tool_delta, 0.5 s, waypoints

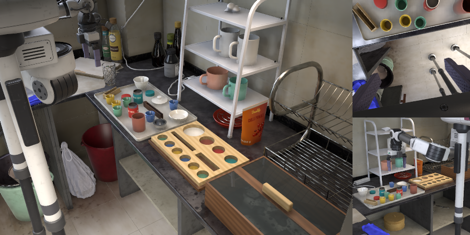R -353 513 1338, 0 100 0, 56 0 -83, 110. Base. Camera 784, 0 51 86, 100 1 0

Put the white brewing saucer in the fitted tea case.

R499500499500500500500 B530517489
